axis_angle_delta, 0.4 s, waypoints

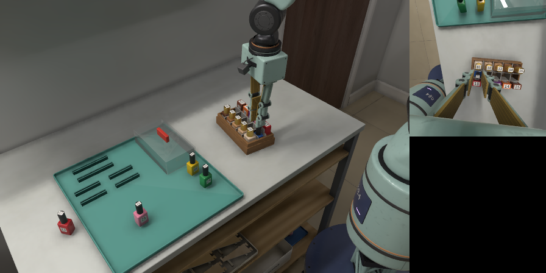R 492 -115 123, 1 0 -100, 54 -84 1, 25. Base. Camera 528 831 827, 11 -76 -64, -99 -13 -2

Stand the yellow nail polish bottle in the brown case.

position: 6.6 5.0 0.8; rotation: 0.01 0.01 -1.00 24.2; gripper: 3.6
base: 0.0 0.0 0.0
